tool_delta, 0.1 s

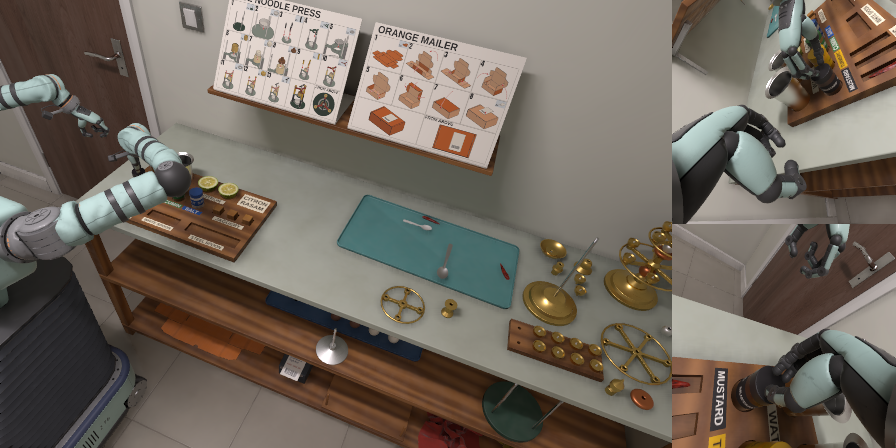R -585 962 1177, 0 100 0, -49 0 87, 13, tips 13 27 103, 18 52 105, 4 53 105. L -739 918 1273, 0 100 0, -99 0 -13, 11, tips 15 -23 90, 15 -56 91, 5 -37 62. Base. Camera 1056, 7 70 71, 100 -9 0

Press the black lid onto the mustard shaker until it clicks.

R500500500500500500505t500497500i500502500m500501500 L500500500500500500501t500500500i500500500m500500500 B500500500
